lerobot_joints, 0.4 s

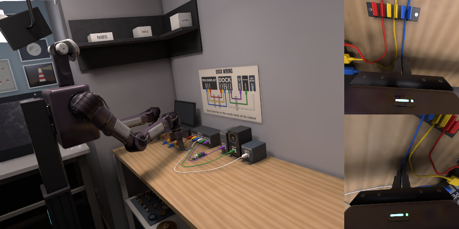R joints 37 -6 -25 62 3 -96 89, 615 -68 17, 9 -14 -99, 93 37 3, 3. L joints 40 2 -11 57 34 -96 58, 636 253 17, 2 9 -100, -100 9 -1, 3. Torso joints 787. Base. Camera -169 -1217 554, 53 82 -22, 81 -57 -15
{"right_j1.pos": 36.5, "right_j2.pos": -6.1, "right_j3.pos": -25.1, "right_j4.pos": 61.6, "right_j5.pos": 2.9, "right_j6.pos": -95.6, "right_j7.pos": 89.3, "right_grip.pos": 2, "left_j1.pos": 39.6, "left_j2.pos": 2.4, "left_j3.pos": -10.5, "left_j4.pos": 56.6, "left_j5.pos": 34.1, "left_j6.pos": -95.6, "left_j7.pos": 57.6, "left_grip.pos": 2, "t1.pos": 787.3, "forward.pos": 0.0, "left.pos": 0.0, "turn_left.pos": 0.0}

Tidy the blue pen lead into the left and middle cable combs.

{"right_j1.pos": 36.0, "right_j2.pos": -5.9, "right_j3.pos": -25.5, "right_j4.pos": 62.8, "right_j5.pos": 3.0, "right_j6.pos": -96.3, "right_j7.pos": 89.4, "right_grip.pos": 0, "left_j1.pos": 38.9, "left_j2.pos": 2.8, "left_j3.pos": -11.2, "left_j4.pos": 58.1, "left_j5.pos": 34.6, "left_j6.pos": -96.4, "left_j7.pos": 57.7, "left_grip.pos": 0, "t1.pos": 787.3, "forward.pos": 0.0, "left.pos": 0.0, "turn_left.pos": 0.0}
